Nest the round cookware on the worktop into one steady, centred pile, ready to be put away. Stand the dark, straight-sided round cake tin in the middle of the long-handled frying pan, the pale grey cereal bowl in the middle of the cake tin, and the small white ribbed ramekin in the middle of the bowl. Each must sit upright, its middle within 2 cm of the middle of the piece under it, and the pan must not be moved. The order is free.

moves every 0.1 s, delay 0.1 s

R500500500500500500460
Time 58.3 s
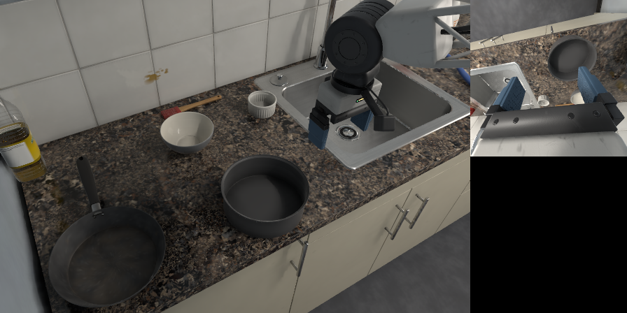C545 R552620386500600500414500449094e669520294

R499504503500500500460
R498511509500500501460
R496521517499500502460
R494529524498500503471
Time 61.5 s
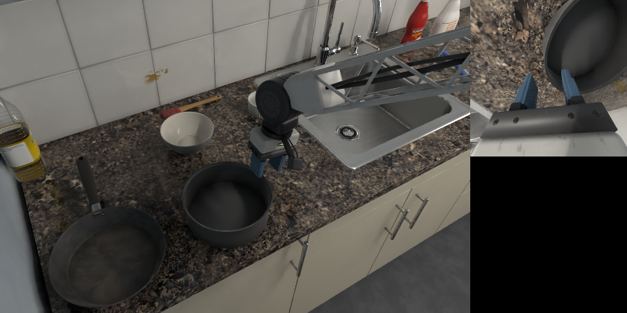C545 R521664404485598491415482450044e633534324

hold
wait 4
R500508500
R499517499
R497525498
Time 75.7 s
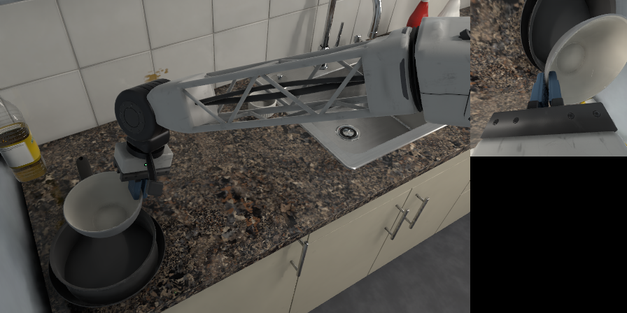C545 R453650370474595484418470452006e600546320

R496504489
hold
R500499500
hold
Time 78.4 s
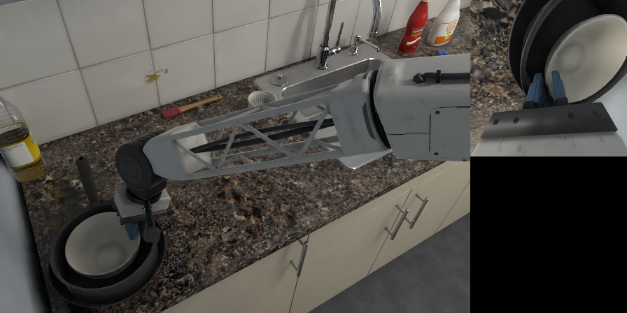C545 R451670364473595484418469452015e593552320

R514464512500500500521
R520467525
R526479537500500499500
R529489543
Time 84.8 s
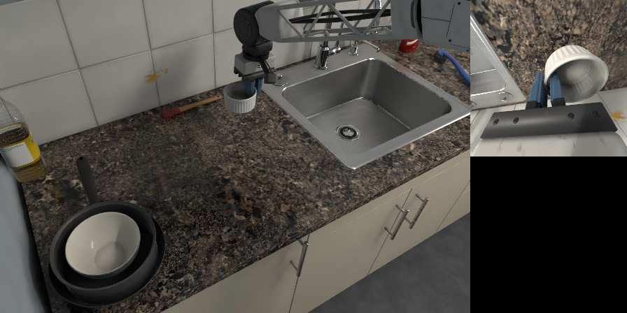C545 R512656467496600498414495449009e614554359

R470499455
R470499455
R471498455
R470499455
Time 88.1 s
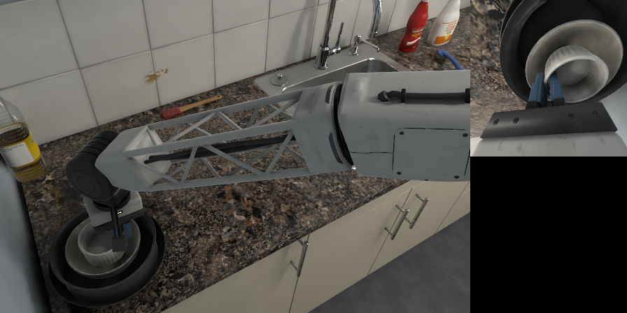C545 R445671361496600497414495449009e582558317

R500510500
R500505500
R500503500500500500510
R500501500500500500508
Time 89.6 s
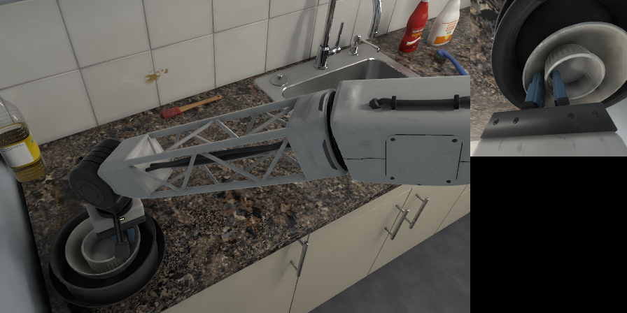C545 R445671361495600497414495449017e583557317

R502461501500500500540
R502457501500500500540
R501459502500500500540
R502464501500500500540
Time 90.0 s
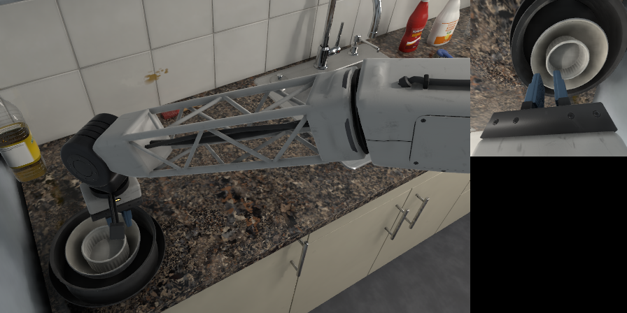C545 R445657361495600497414495449027e587553316

R502472501500500500540
R501481501500500500539
R500492500
hold
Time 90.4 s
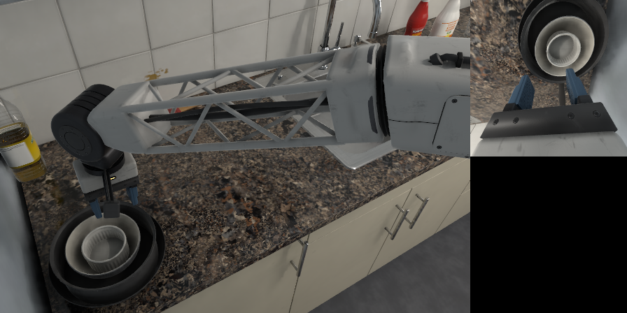C545 R446644361495600497414495449062e591550315

R500500500
hold
hold
hold
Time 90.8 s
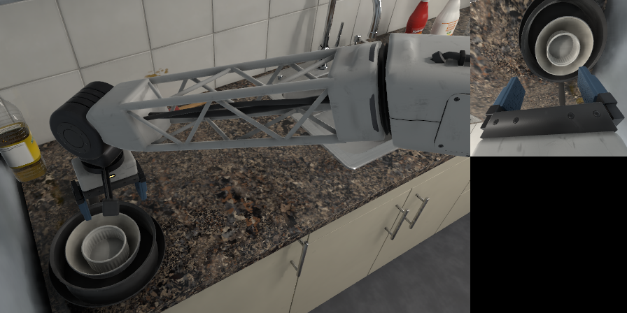C545 R446644361495600497414495449094e591550315

hold
hold
hold
hold
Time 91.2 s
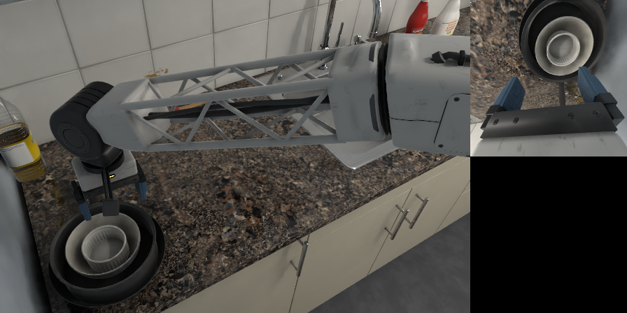C545 R446644361495600497414495449094e591550315

hold
hold
hold
hold
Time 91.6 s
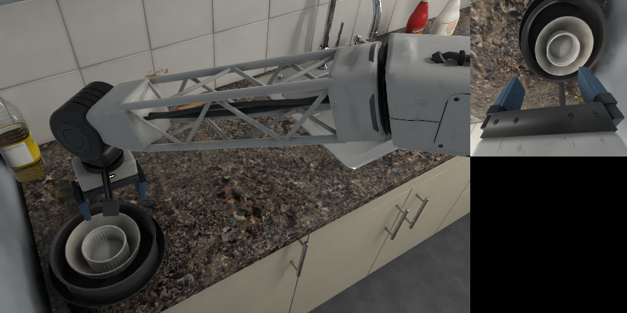C545 R446644361495600497414495449094e591550315

done
